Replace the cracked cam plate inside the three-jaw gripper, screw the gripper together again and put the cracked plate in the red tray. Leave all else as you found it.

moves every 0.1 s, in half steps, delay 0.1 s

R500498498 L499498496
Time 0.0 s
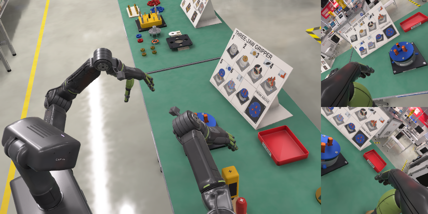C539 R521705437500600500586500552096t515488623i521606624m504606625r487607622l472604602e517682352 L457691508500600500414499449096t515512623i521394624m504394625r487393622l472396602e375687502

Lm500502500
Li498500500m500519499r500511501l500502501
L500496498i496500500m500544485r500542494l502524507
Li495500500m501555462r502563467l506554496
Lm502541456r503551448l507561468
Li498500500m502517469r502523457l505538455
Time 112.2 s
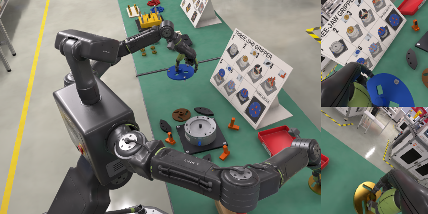C539 R606732426500600501599500514006t515531624i515562625m507544567r490540559l479540553e528664369 L505713577483599500401483502048t515496625i515410626m506455563r490457556l478458551e417683578

R423474571500512502500m500500497l500501498
R420474570500512502500
R420474570500512500500m500501498r499501499l500501499
R420476570500512500500
R423476571500512502500e520474547
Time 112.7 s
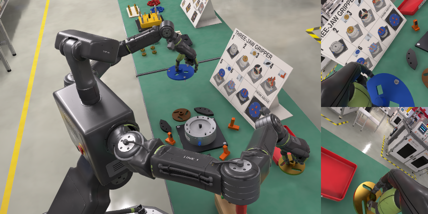C539 R585726444500600501600500502007t515531624i515562625m507544563r490541557l478541551e531660374 L506713577483599500401483502048t515496625i515410626m506455563r490457556l478458551e417683578

R422476569500512502500t503522492r500502499
R422476569500512500500
R420478570498512500500
R420476570498512500500
R420476568500512502500e514472585
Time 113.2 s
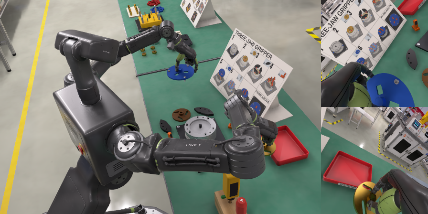C539 R565721463500600501600500491007t515531624i515562625m507545563r490543556l478542551e537654392 L506713577483599500401483502048t515496625i515410626m506455563r490457556l478458551e417683578

R422476567500512502500
R422474567500512500500
R439482551500508500500
R470490525
hold
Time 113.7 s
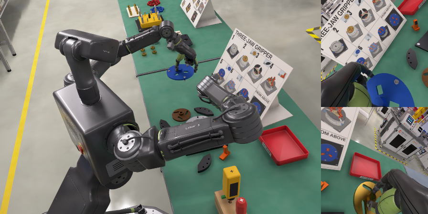C539 R547717479500600501598500482007t515531624i515562625m507545563r490543556l478542551e538649410 L505713577483599500401483502048t515496625i515410626m506455563r490457556l478458551e417683578

hold
hold
hold
hold
R500494498 Lt502480499
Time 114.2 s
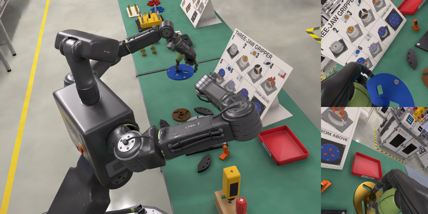C539 R546717479500600501598501482007t515531624i515562625m507545563r490543556l478542551e538649411 L505713577483599500401483502048t515496625i515410626m506455563r490457556l478458551e417683578

hold
hold
R500496498
hold
B499504497
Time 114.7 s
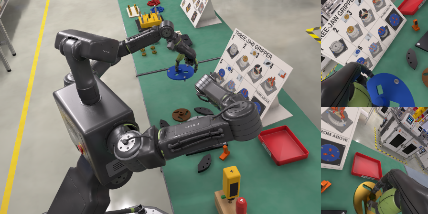C539 R547717479500600501598501482007t515531624i515562625m507545563r490543556l478542551e538649411 L505713577483599500401483502048t516496625i515410626m506455563r490457556l478458551e417683578

B497515490
B494529480
B492542472
B492548467
B492548468
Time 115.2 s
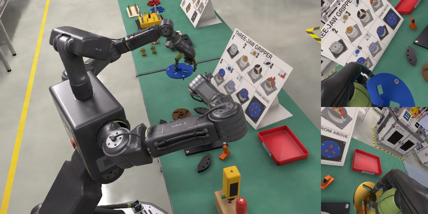C539 R536716481500600501597500474007t515531624i515562625m507545563r490543556l478542551e523649414 L503713582483599502402483509048t516496625i515410626m506455563r490457556l478458551e415683590

Rt504523492i503479492 B492541472
Lt500480500 B494528480
B498513491
hold
hold
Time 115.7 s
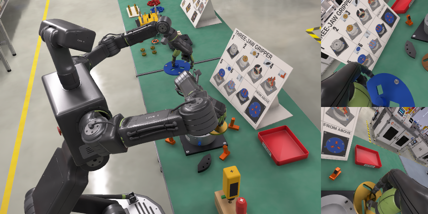C539 R529717484500600501595500468007t516532624i515562625m507545563r490543556l478542551e511649417 L502713586483599502403483515048t515496625i515410626m506455563r490457556l478458551e416683599

hold
hold
hold
hold
hold
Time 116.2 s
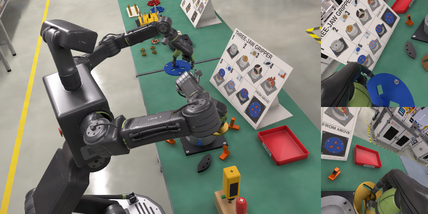C539 R529716484500600501595500468007t516532624i515562625m507545563r490543556l478542551e511649417 L502713587483599502403483515048t515496625i515410626m506455563r490457556l478458551e415683599

hold
hold
hold
hold
R473492526500508500500
R450490555498514500500
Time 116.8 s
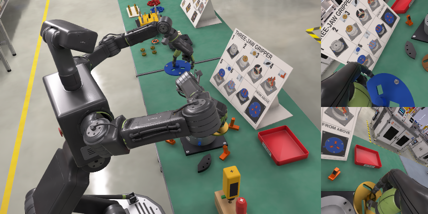C539 R529717484500600501595501467007t516532624i515562625m507545563r490543556l478542551e511648420 L502713586483599503403483515048t515496625i515410626m506455563r490457556l478458551e415683599

R439490570498516500500
R440496567498518500500e492486598
R453516551500514500500e487486584
R466534534500510500500e491502563
R482540514e499520535
